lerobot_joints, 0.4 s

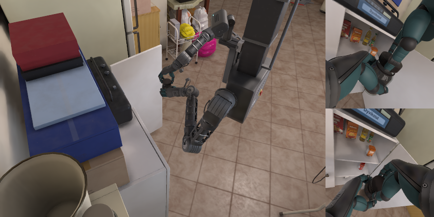R joints 108 20 -104 108 -112 62 -107, 493 65 1083, 0 0 -100, 91 41 0, 53, tips 15 13 124, 21 81 125, 4 82 125, -12 73 122. L joints 11 20 -49 127 -38 -84 130, 500 61 1013, 77 -44 -46, -50 -87 0, 62, tips 15 -7 124, 21 -84 125, 4 -85 125, -13 -86 122. Torso joints 381. Base. Camera -214 1115 2156, 40 -56 -73, -82 -57 0
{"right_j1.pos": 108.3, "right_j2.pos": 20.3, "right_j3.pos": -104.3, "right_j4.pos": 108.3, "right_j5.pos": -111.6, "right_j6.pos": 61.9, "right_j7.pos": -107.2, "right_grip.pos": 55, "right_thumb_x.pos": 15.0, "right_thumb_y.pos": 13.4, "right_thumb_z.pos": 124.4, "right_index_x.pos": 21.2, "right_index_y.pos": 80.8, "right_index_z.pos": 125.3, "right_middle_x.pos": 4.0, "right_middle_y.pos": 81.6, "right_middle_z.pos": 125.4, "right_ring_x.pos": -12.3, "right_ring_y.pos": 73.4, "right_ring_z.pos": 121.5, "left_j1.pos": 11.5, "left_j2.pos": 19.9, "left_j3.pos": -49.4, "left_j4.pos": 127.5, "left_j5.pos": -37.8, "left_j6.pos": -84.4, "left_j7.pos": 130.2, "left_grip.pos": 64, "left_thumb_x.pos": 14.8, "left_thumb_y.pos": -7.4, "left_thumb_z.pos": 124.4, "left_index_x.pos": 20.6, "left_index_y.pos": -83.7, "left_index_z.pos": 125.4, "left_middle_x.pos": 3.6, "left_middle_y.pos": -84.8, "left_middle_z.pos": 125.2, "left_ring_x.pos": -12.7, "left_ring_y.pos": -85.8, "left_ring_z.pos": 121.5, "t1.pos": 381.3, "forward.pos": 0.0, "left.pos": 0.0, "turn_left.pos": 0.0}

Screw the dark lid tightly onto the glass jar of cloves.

{"right_j1.pos": 107.6, "right_j2.pos": 20.1, "right_j3.pos": -104.9, "right_j4.pos": 108.3, "right_j5.pos": -112.7, "right_j6.pos": 61.5, "right_j7.pos": -106.6, "right_grip.pos": 40, "right_thumb_x.pos": 18.0, "right_thumb_y.pos": 55.4, "right_thumb_z.pos": 111.5, "right_index_x.pos": 20.2, "right_index_y.pos": 54.7, "right_index_z.pos": 119.5, "right_middle_x.pos": 5.2, "right_middle_y.pos": 64.8, "right_middle_z.pos": 121.5, "right_ring_x.pos": -12.2, "right_ring_y.pos": 69.9, "right_ring_z.pos": 120.9, "left_j1.pos": 11.6, "left_j2.pos": 19.9, "left_j3.pos": -49.3, "left_j4.pos": 127.5, "left_j5.pos": -37.7, "left_j6.pos": -84.5, "left_j7.pos": 130.0, "left_grip.pos": 49, "left_thumb_x.pos": 17.2, "left_thumb_y.pos": -50.5, "left_thumb_z.pos": 114.5, "left_index_x.pos": 20.0, "left_index_y.pos": -58.6, "left_index_z.pos": 121.4, "left_middle_x.pos": 3.8, "left_middle_y.pos": -69.9, "left_middle_z.pos": 122.1, "left_ring_x.pos": -11.9, "left_ring_y.pos": -79.0, "left_ring_z.pos": 120.8, "t1.pos": 381.4, "forward.pos": 0.1, "left.pos": 0.0, "turn_left.pos": 0.0}
